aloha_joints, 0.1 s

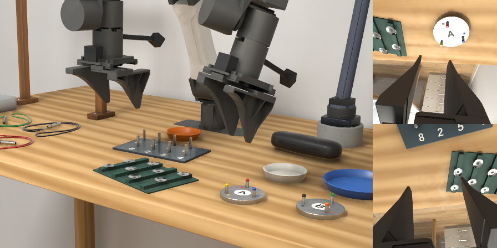R joints 2 25 74 81 91 0, 400 -294 119, 0 -2 -100, -3 100 -2, 75. L joints 38 39 56 66 93 22, 431 -3 105, 29 -16 -94, 29 95 -7, 40. Camera 1304 508 350, -79 -57 -22, -58 81 2
[0.671, 0.684, 0.969, 1.149, 1.625, 0.376, 0.53, 0.027, 0.438, 1.295, 1.406, 1.588, -0.004, 1.00]

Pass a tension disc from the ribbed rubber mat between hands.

[0.733, 0.734, 0.939, 1.067, 1.656, 0.376, 0.53, 0.027, 0.438, 1.295, 1.406, 1.588, -0.004, 1.00]
